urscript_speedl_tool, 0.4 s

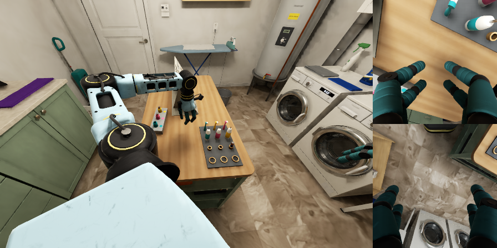R 476 308 122, 0 100 0, -52 0 86, 112, tips 19 -66 131, 19 66 131, -19 66 131, -19 -66 131. L 2 462 493, -1 100 1, 46 1 -89, 30, tips 18 23 131, 19 -23 131, -19 -23 131, -19 23 131. Base. Head 59 45. Camera 594, 0 71 70, 100 0 0

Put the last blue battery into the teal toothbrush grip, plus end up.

speedl(in_tool([0.000, 0.000, 0.000, 0.00, 0.00, 0.00]), a=5) # right
rq_move(0) # right
set_thumb([0.000, 0.000, 0.000]) # right
set_index([0.000, 0.000, 0.000]) # right
set_middle([0.000, 0.000, 0.000]) # right
set_ring([0.000, 0.000, 0.000]) # right
speedl(in_tool([0.135, 0.188, -0.010, 0.01, -0.01, -0.08]), a=5) # left
rq_move(186) # left
set_thumb([0.000, 0.000, 0.000]) # left
set_index([0.000, 0.000, 0.000]) # left
set_middle([0.000, 0.000, 0.000]) # left
set_ring([0.000, 0.000, 0.000]) # left
set_base([0.000, 0.000, 0.000])
set_head([0.00, 0.00])
